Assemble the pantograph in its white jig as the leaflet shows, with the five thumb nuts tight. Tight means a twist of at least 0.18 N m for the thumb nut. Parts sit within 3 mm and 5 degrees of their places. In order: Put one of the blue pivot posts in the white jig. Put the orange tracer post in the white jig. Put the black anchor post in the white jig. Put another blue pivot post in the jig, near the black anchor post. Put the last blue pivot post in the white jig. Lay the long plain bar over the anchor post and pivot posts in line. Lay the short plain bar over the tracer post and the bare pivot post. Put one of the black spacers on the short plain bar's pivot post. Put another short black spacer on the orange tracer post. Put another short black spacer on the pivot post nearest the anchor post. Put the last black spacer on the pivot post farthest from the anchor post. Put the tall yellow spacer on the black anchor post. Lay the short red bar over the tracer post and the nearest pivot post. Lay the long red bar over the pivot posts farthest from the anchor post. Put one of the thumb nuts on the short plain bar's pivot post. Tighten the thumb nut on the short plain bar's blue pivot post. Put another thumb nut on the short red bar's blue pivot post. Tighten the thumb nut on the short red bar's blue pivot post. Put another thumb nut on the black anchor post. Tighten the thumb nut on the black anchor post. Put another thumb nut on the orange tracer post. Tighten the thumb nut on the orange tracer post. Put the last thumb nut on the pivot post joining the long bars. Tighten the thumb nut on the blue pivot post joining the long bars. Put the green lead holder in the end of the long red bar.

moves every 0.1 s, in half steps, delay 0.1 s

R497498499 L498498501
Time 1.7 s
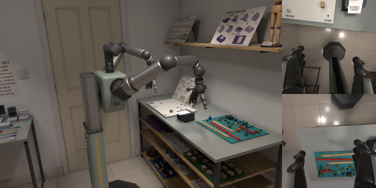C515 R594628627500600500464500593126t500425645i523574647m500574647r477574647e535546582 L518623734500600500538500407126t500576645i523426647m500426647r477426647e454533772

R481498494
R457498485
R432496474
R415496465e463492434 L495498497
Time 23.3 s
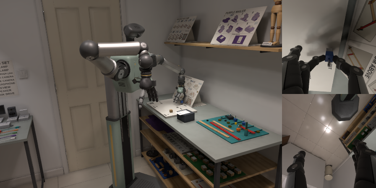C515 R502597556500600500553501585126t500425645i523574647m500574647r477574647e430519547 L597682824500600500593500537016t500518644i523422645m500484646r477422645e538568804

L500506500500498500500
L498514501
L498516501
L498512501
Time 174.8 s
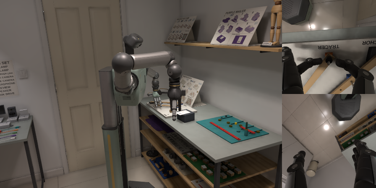C515 R540611544500600499521501598126t500425645i523574647m500574647r477574647e475534512 L529687817500600497479503598032t500525629i523402633m500476630r477399630e478569788

L495452497e479488494
L497454499e479488494
L499462498e486494496
L497478499i500495495e493496498
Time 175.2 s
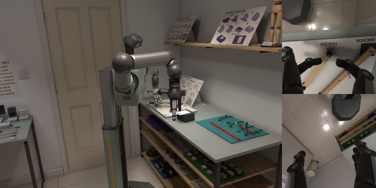C515 R540611544500600499521501598126t500425645i523574647m500574647r477574647e475534512 L529677817500600497479503598033t500526629i523403634m500476630r477398629e474566787

Lt500501500e502494499
hold
hold
hold
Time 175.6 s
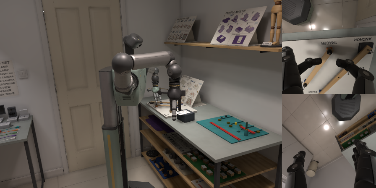C515 R540611544500600499521501598126t500425645i523574647m500574647r477574647e475534512 L529676817500600497479503598033t500526629i523402633m500476630r477398629e474566787

B501501493
B504502482
B507504468
L502498499 B509505457
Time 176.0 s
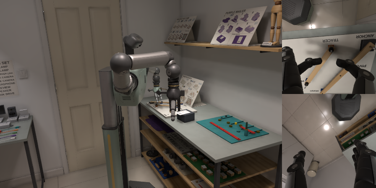C515 R537611542500600499525501597126t500425645i523574647m500574647r477574647e469534512 L536676815500600497482503598033t500527629i523402633m500476630r477398629e483566787

B511506446
B513507437
B515507431
B516508426
